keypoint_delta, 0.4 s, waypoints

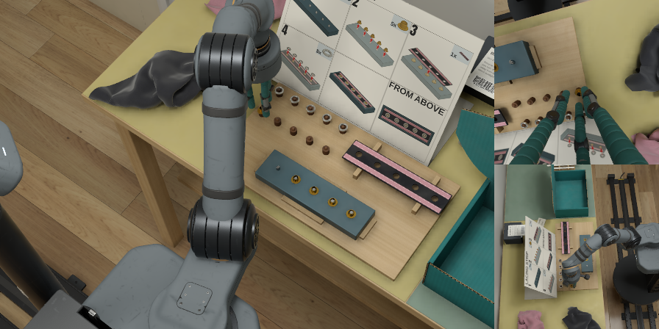R -90 1450 982, 1 100 -1, -99 1 13, 29. Camera 2362, -7 86 50, 100 8 0

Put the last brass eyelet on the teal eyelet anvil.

R498504504501500502501500502
